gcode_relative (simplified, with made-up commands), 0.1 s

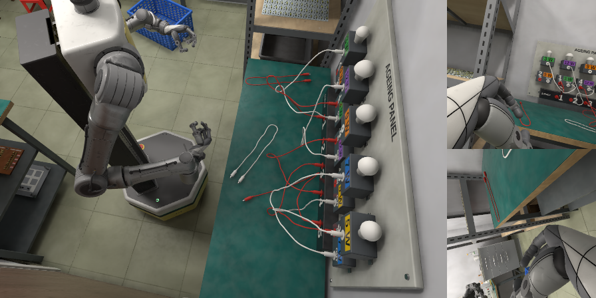R 265 -159 868, 14 94 32, 70 13 -70, 10, tips 17 32 122, 18 70 123, 7 47 80, -11 43 71. L 359 187 940, 17 -84 -52, -90 8 -43, 11, tips 17 -32 122, 18 -70 124, 7 -47 80, -11 -44 71. Base. Camera 142 -787 1868, 15 42 -90, 92 -38 -2

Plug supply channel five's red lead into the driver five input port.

T2 G91 G1 X0.0 Y0.0 Z0.0 A0.0 B0.0 C0.0 S11.1
M100 (base) 0.0 0.0 -0.1
